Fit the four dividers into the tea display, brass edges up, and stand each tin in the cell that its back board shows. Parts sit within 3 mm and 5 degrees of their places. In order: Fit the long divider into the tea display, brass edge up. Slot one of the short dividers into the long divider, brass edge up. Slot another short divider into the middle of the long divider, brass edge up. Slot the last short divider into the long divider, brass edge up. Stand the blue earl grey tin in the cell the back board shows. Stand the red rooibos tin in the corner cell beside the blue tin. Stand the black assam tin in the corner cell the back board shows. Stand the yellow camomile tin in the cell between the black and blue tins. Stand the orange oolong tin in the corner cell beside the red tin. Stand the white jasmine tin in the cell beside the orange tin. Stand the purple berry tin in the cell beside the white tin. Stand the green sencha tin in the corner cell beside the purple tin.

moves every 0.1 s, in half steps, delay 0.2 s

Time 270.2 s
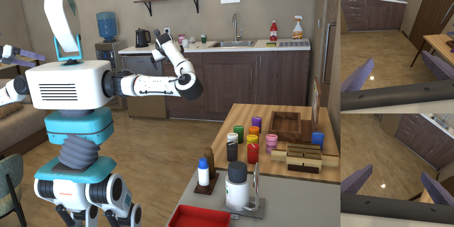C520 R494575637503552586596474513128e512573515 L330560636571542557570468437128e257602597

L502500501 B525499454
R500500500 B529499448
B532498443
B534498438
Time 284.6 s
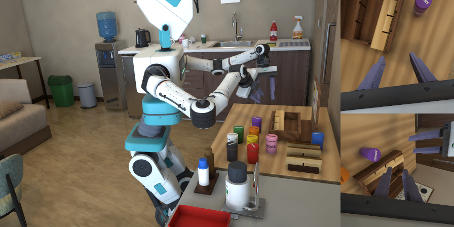C520 R598617594552564557548423542028e522594496 L620636640500597477400500499065e565597700

L521512521509522511500
L514510523506516506500
L507506517504508501500
L503502505502502501500
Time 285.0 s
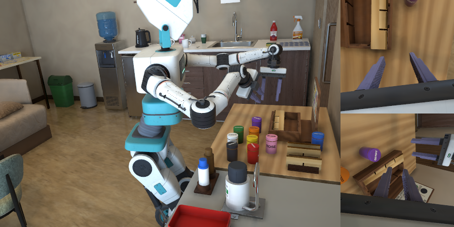C520 R598617594552564557548423542028e522594496 L625638643487598487402489519065e570588688

hold
hold
B500500499
B505500489
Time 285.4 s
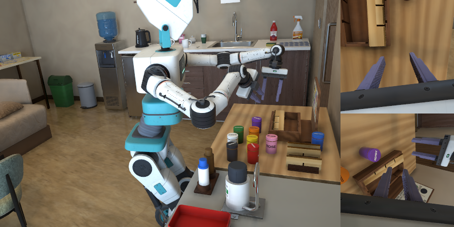C520 R598617594552564557548423542028e522594496 L626639645485598490403487523065e571587686

B513500474
R503502497 B519499464
B518499466
B511500480
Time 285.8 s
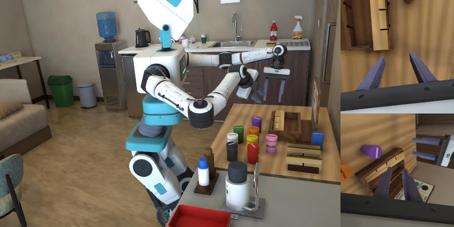C520 R599616589554564555549423540028e519594494 L629638639485598490404488526065e576587682

R497498503
hold
L499500502
hold
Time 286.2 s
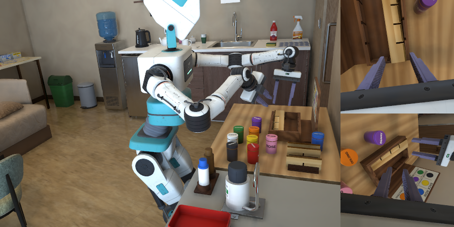C520 R603617579558564551552423537028e516594490 L635639627484598492406487533065e585587674

hold
hold
L498508506504502493500
L496518511507502485500
